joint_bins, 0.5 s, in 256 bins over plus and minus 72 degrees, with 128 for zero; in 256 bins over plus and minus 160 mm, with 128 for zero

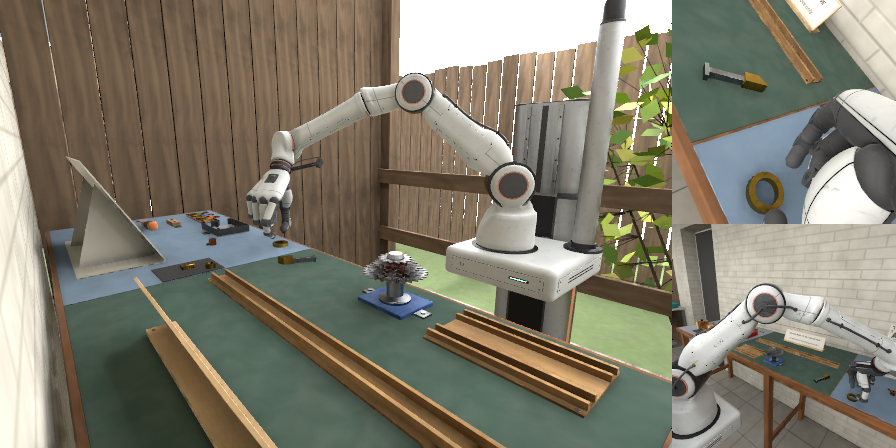R joints 54 41 74 17 82 -127, 539 -437 30, 0 1 -100, 84 55 1, 31, tips 22 30 158, 23 103 159, 9 62 106, -14 57 94, -30 56 85. Torso joints 459. Base. Camera 1059 499 302, -60 -77 -22, -78 62 -2

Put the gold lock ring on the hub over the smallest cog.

128 128 129 128 127 128 58 128 128 128 128 128 128 128 128 128 128 128 128 128 128 128 128 128 128 128
